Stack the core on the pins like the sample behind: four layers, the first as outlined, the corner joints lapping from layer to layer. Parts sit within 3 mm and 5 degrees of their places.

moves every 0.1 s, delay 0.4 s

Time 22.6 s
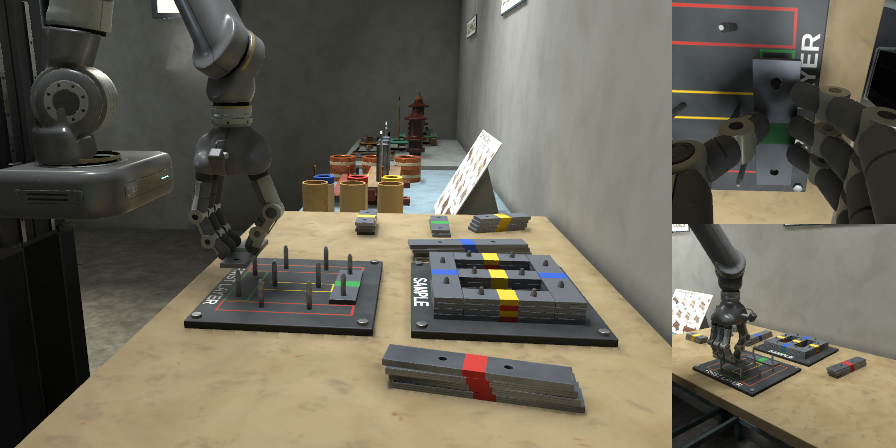C514 R460561473500600500401500514015t500475676i530514678m500514678r470514678e410414508

R500511499
R500513500
R499513501
R498513500
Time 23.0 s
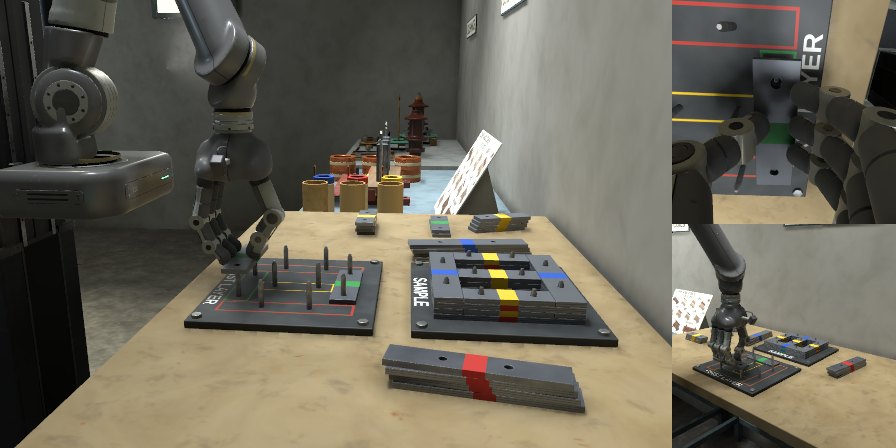C514 R460564473500600500401500513015t500475676i530514678m500514678r470514678e414415508

R499512500
R499509500
R499504501
R500501501
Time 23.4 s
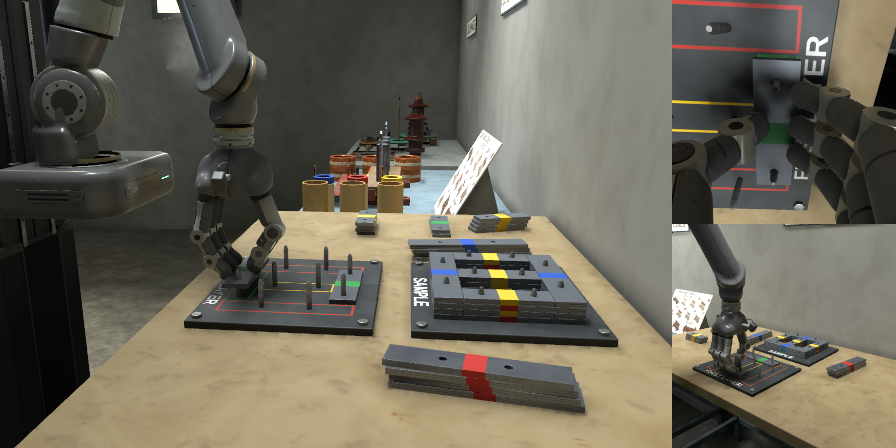C514 R460570473500600500401500513015t500475676i530514678m500514678r470514678e421417507

R500501500
hold
hold
Rt500520492i500490496m500491496r500490496
